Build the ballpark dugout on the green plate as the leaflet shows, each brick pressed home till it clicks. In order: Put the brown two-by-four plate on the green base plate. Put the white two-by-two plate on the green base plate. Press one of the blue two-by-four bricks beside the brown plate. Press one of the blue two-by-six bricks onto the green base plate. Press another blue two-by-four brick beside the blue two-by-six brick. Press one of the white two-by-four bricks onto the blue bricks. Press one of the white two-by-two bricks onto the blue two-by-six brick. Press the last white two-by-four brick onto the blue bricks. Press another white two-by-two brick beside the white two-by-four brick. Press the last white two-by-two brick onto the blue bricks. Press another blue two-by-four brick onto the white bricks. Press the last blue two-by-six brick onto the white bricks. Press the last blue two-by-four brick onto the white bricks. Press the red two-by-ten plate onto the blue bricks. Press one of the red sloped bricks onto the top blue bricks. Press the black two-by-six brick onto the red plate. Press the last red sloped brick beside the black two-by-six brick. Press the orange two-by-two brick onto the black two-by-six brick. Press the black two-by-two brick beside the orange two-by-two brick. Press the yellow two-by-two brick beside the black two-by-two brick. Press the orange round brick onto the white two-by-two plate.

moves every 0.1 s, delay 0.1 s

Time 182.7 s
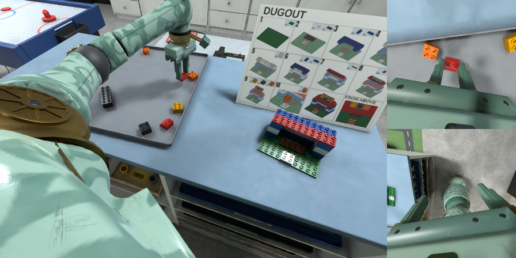C551 R589539202499600500503500400110e596516137 L491600393500600501437501422030e437559346 E550551

L528495464499532501500
L529492465499532500500
L530489466499532499500
L531487466500532500500
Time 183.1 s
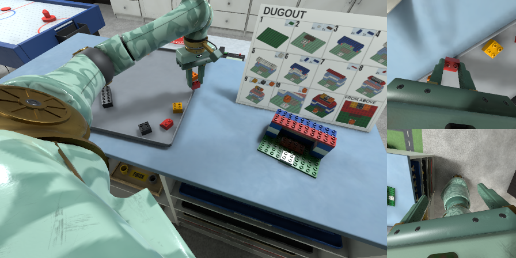C551 R589539202499600500503500400110e596516137 L503598378499600500408500460030e440560347 E550551

L532486467500532500500
L533485469499532500500e526494506
L534484470499532500500e527487507
L535485471500532500500e529485505
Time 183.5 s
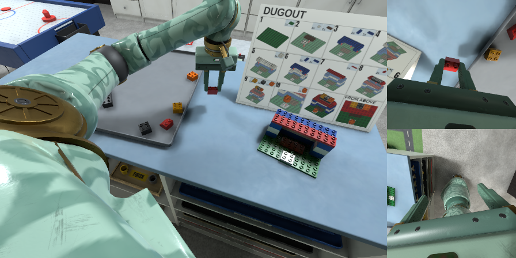C551 R589539201499600500503500400110e596516137 L517591364500600500400500509030e450559349 E550551

L535486472500531499500e531487503
L536489473499531499500e533490501
L537492474500532500500e535491498
L538494475500532500500e537494495
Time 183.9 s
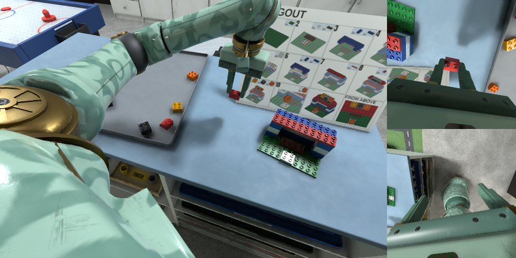C551 R589539201499600500503500400110e596516138 L533585351500600500416500555030e464553350 E550551

L538496476500531499500e537497492
L538499478500531499500e538501489
L539501479500531499500e538501487
L540503479500531499500e539504483
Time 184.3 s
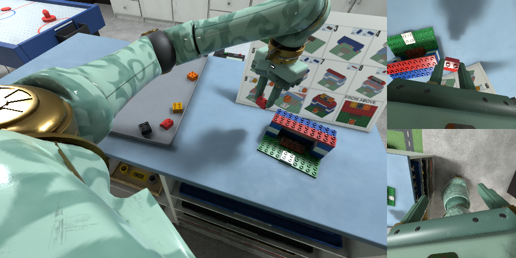C551 R589539202499600500503500400110e596516137 L550584341499600500453500588030e481551347 E550551

L540503480500532499500e539503480
L540503481500532499500e539502477
L541502483501531499500
L541502485501530499500
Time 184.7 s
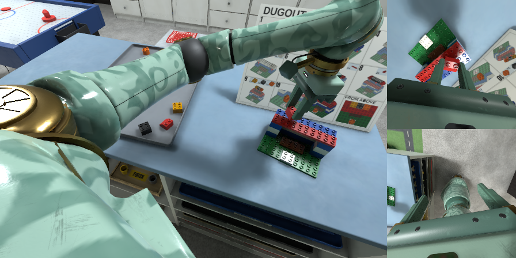C551 R589539202499600500503500400110e596516137 L568586332499600499500501600030e499551338 E550551

L539502485500529499500
L533502488500525499500
L526501491501520499500
L517501494501513499500
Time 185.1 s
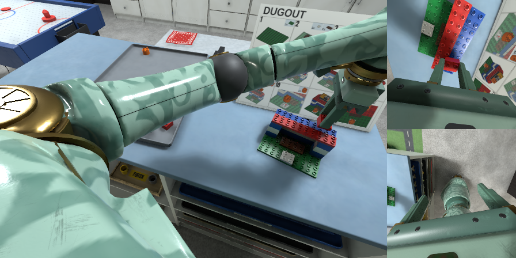C551 R589539202499600500503500400110e596516138 L585586325499600499543501590030e516551323 E550551

L509502497500507499500
L504502500500503499500
L501501500
hold
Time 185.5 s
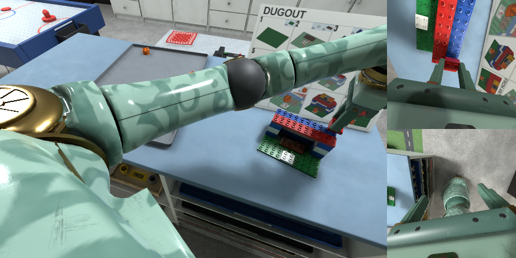C551 R589539201499600500503500400110e596516137 L590587324500600500555500583030e520550317 E550551

hold
hold
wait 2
L498499500
hold
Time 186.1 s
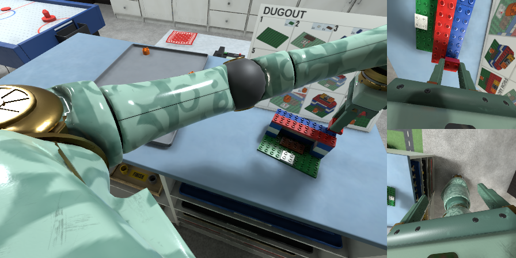C551 R589539201499600500503500400110e596516137 L590587324500600500555500584030e520550317 E550551

hold
hold
hold
L500504500
L499507501500501500500
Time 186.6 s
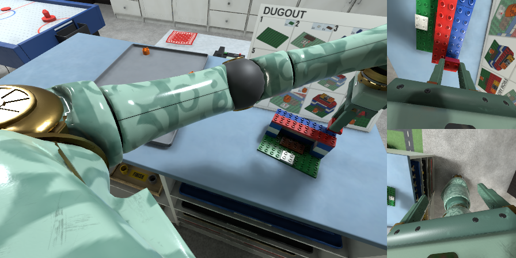C551 R589539201499600500503500400110e596516137 L590587324500600500555500584030e520550318 E550551

L499507500
L500505500
L500503499
L499501499
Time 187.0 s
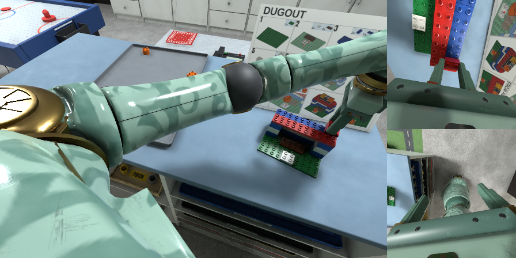C551 R589539201499600500503500400110e596516137 L590590324500600500556500583030e520552318 E550551

L499501499
L499503500
L499505500
L499508500
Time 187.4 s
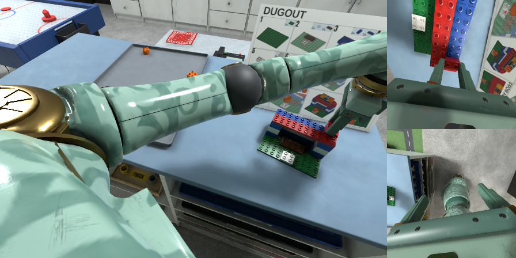C551 R589539202499600500503500400110e596516138 L590591324500600500556500583030e519553318 E550551

L499510500
L499510500
hold
L499511500
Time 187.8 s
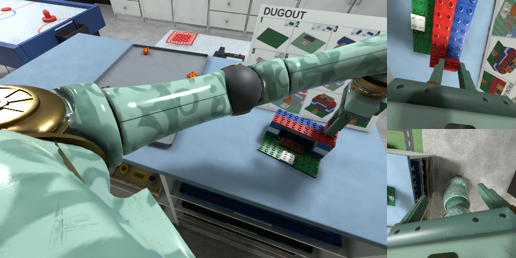C551 R589539202499600500503500400110e596516138 L590592324500600500556500583030e520553318 E550551

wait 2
L499511500500500501500
L499512500500500502500
L499513500
L499513500500500502500
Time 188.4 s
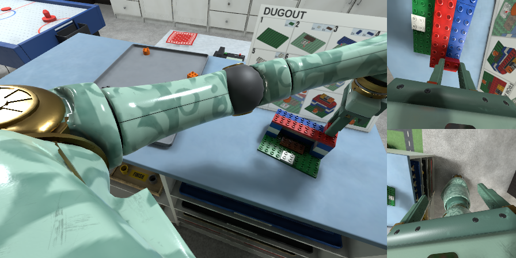C551 R589539202499600500503500400110e596516138 L590592324499600500556500583030e520553317 E550551

hold
hold
L499506500500500500500
L500500499500500499510
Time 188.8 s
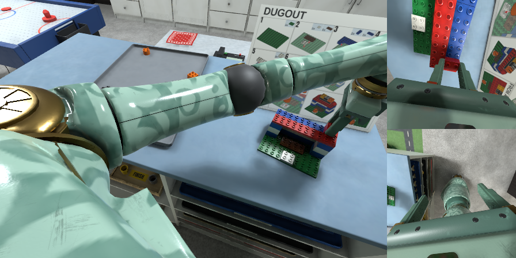C551 R589539202499600500503500400110e596516138 L590592324499600500556500583030e521552317 E550551

L500499499
L499499500500500499500
L499499500
hold
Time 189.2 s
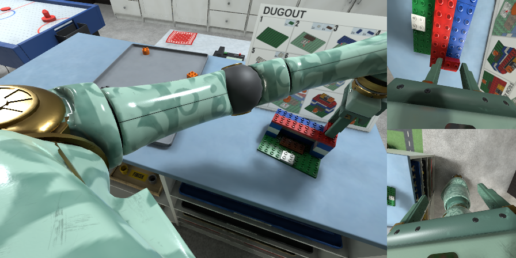C551 R589539201499600500503500400110e596516138 L590591324500600500556500583040e520553317 E550551

hold
L500498499
L499495500
L499492500
L498489500500499500500
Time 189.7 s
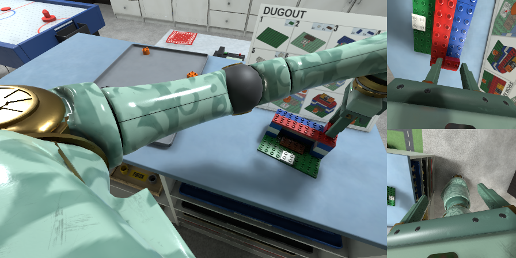C551 R589539201499600500503500400110e596516137 L590591324500600500556500583040e520553317 E550551

L495488501500498500500
L486492504500494500500
L476496507500489500506
L464498512500484500500e466505536
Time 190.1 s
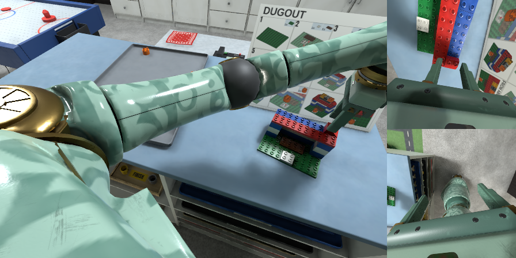C551 R589539202499600500503500400110e596516138 L587586325500600500552500586040e517552321 E550551

L452499515499480500500e454499545
L442499516499476500500
L437498517499474501500
L435497518498473501500
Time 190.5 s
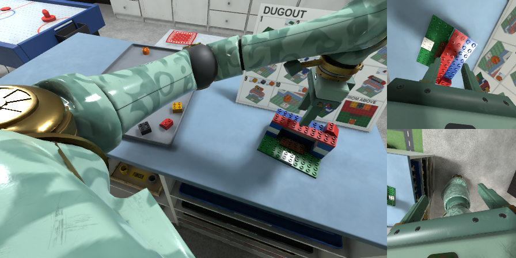C551 R589539201499600500503500400110e596516137 L567585330501600501525499597046e498552338 E550551

L436497519498472501500
L436499519499472501500
L436501518499473501500
L435504518499473502500
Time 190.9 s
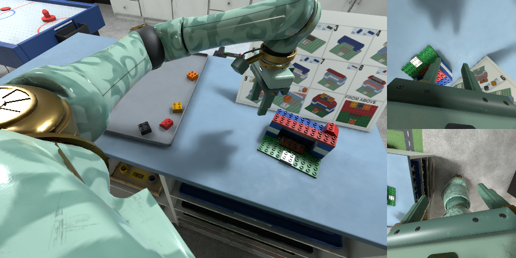C551 R589539201499600500503500400110e596516137 L539585339502600501483500599046e469548350 E550551

L435507519499473502500
L436510519499473501500
L436511519499472500500
L436512519500472500500
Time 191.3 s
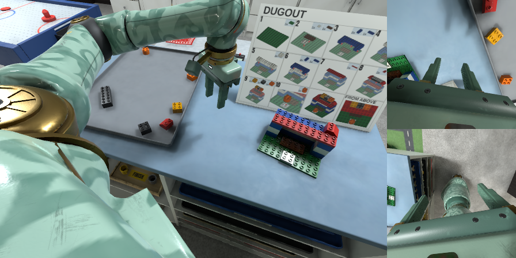C551 R589539201499600500503500400110e596516137 L511588347500600500445500583046e439545350 E550551

L435514518500473501500
L436514518500473501500
L437513519500473501500
L437512519500474500500
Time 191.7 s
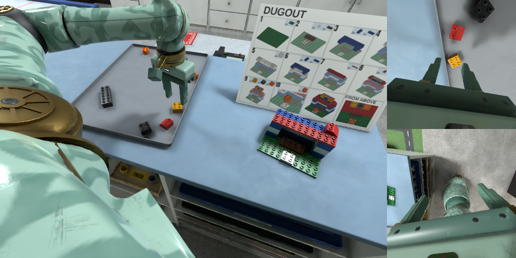C551 R589539201499600500503500400110e596516137 L483594355500600500415500553046e412537339 E550551

L437512518500474500500
L436510518500473500500
L437507519500473500500
L438504518500474501500
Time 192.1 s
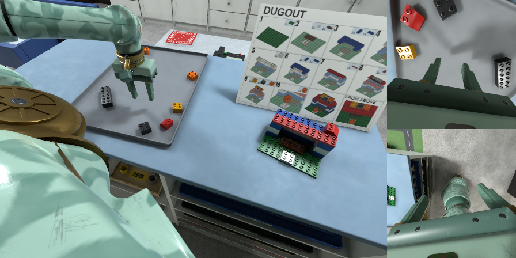C551 R589539201499600500503500400110e596516137 L455599364501600500401501514046e397524324 E550551

L442502517500475501500
L450501515500478500500
L460500511500483500500e494498490
L472500507500489501500
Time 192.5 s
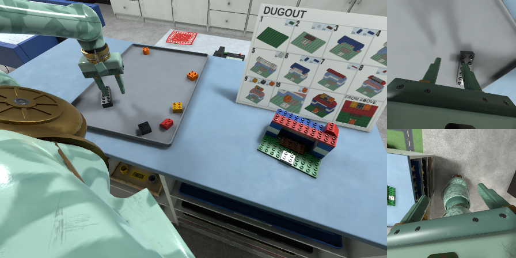C551 R589539201499600500503500400110e596516137 L430601371501600499403500476046e392518315 E550551

L484500504501493501500
L493500502
hold
L499499500500500500500
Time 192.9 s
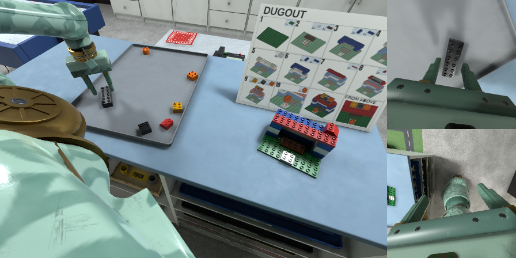C551 R589539201499600500503500400110e596516137 L421601374500600500407500464046e391518313 E550551

hold
hold
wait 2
L501500500
hold
